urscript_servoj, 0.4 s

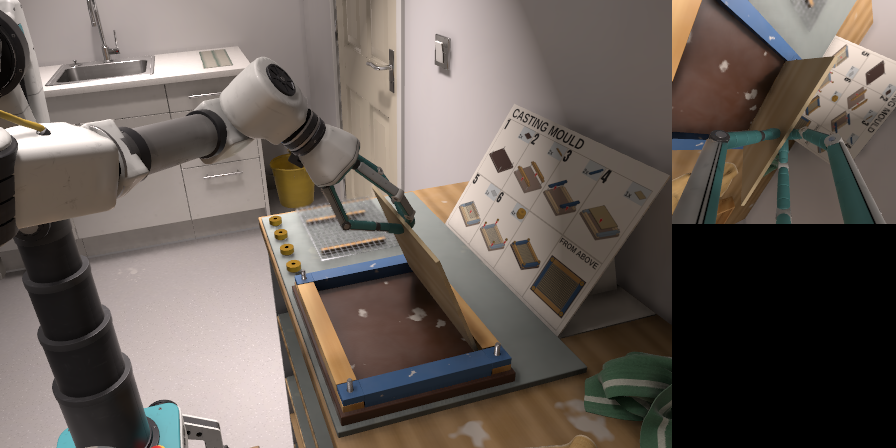R joints 71 80 -86 131 39 -59 66, 596 -351 1063, 67 0 -74, 74 0 67, 1, tips 0 -12 197, 4 1 199, -4 1 199. Torso joints 446. Base. Camera 315 -1049 1459, 21 86 -47, 96 -27 -6
servoj([1.2432, 1.3943, -1.5088, 2.2916, 0.6753, -1.0280, 1.1532])
rq_move(254)
set_thumb([0.000, -0.012, 0.197])
set_index([0.004, 0.001, 0.199])
set_middle([-0.004, 0.001, 0.199])
set_torso([0.446])
set_base([0.000, 0.000, 0.0000])

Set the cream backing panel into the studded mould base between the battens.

servoj([1.0743, 1.4898, -1.5909, 2.3765, 0.3923, -0.9388, 1.3281])
rq_move(233)
set_thumb([0.000, 0.000, 0.192])
set_index([-0.018, -0.010, 0.189])
set_middle([0.019, -0.011, 0.188])
set_base([0.000, 0.000, -0.0001])
